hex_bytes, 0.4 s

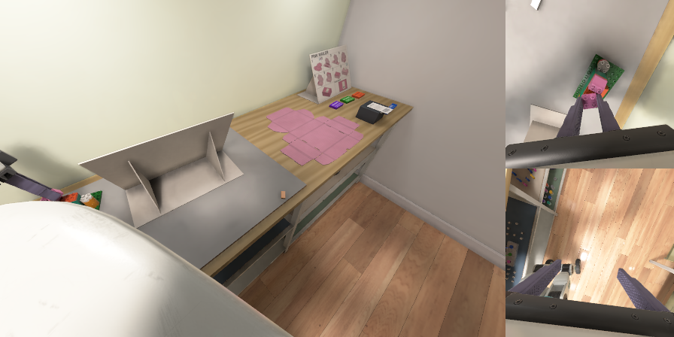R 443 258 -35, 0 100 0, 77 0 -63, 128. L -624 449 326, 19 97 14, -87 10 48, 31. Base. Head 30 46. Camera 564, 0 72 70, 100 0 0

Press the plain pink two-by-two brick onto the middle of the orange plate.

8008008008008008000007F07FE7C0800800800FF9800800800800800
